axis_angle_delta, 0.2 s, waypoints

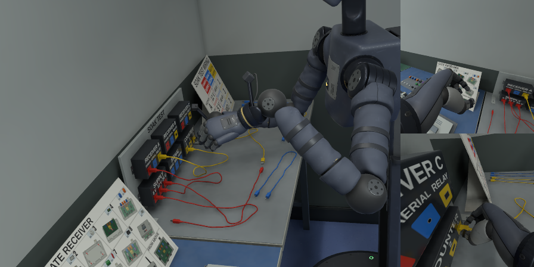R 608 -413 63, 62 -24 -74, -38 -92 -2, 1, tips 15 35 124, 16 59 126, 7 45 63, -10 43 56, -22 42 51. L 531 276 385, 41 -52 -75, -89 -40 -21, 11, tips 15 -29 124, 15 -65 126, 6 -44 74, -10 -40 66, -21 -39 60. Base. Camera 474 1423 953, 6 -90 -43, -99 1 -15

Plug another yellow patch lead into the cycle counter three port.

right position: 0.6 -0.2 -0.1; rotation: 0.59 -0.62 0.52 0.3; gripper: 0.0; thumb: 0.9 2.9 -1.3; index: 0.6 -3.2 -1.6; middle: 0.0 0.0 0.1; ring: 0.0 0.0 0.0; little: 0.1 -0.1 0.0
left position: 0.3 -0.1 -0.1; rotation: 0.43 0.90 0.00 0.1; gripper: 1.0; thumb: 0.0 0.0 0.0; index: 0.0 0.0 0.0; middle: 0.0 0.0 0.0; ring: 0.0 0.0 0.0; little: 0.0 0.0 0.0
base: 0.0 0.0 0.0
